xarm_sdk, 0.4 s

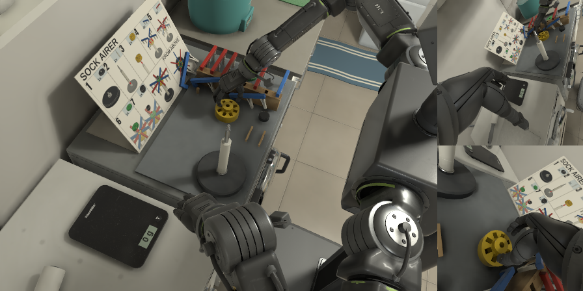R 494 -199 75, 0 0 -100, 77 64 0, 50, tips 12 8 104, 20 70 105, 5 70 106, -8 34 56, -18 32 50. L 337 305 344, -6 5 -100, -82 57 8, 81, tips 13 10 103, 18 -89 104, 3 -90 105, -11 -90 102, -24 -88 86. Base. Camera 264 512 939, 18 -52 -83, -91 -42 7
right.set_servo_cartesian([493.6, -199.2, 75.2, 180.0, -0.2, 129.8])
right.set_gripper_position(525)
right.move_thumb(12.1, 8.1, 104.4)
right.move_index(19.8, 70.5, 105.2)
right.move_middle(5.0, 70.5, 105.6)
right.move_ring(-8.1, 34.2, 55.5)
right.move_little(-17.6, 32.5, 50.0)
left.set_servo_cartesian([336.7, 305.0, 343.7, 175.2, 0.4, -124.9])
left.set_gripper_position(850)
left.move_thumb(12.6, 10.4, 103.3)
left.move_index(17.7, -89.1, 104.2)
left.move_middle(3.3, -89.6, 105.2)
left.move_ring(-10.5, -90.1, 102.1)
left.move_little(-23.7, -87.9, 85.7)
base.move(0.0, 0.0, 0.0)

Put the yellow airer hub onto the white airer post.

right.set_servo_cartesian([493.8, -198.9, 50.2, 180.0, 0.4, 129.9])
right.move_thumb(11.9, 7.9, 104.5)
right.move_index(20.0, 71.0, 105.4)
right.move_middle(5.0, 71.1, 105.5)
right.move_ring(-8.1, 34.2, 55.6)
right.move_little(-17.8, 32.5, 49.7)
left.set_servo_cartesian([337.0, 304.9, 343.7, 175.2, 0.4, -124.9])
left.move_index(17.7, -89.0, 104.3)
base.move(-0.1, 0.0, 0.0)
